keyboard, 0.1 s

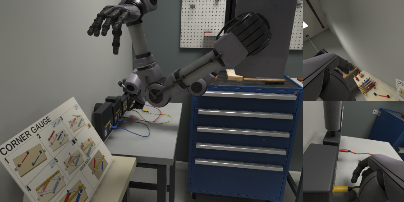R -118 524 1363, -35 93 8, 54 14 83, 6, tips 16 31 108, 22 62 109, 5 43 74, -11 40 66, -27 37 60. L -125 74 718, -28 85 -44, 34 52 78, 96, tips 15 12 123, 26 -105 124, 5 -106 125, -16 -106 122, -40 -102 103. Base. Camera 571, 0 32 95, 100 0 0

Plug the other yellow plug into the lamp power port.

R> d9 r2 w5 e2 z4
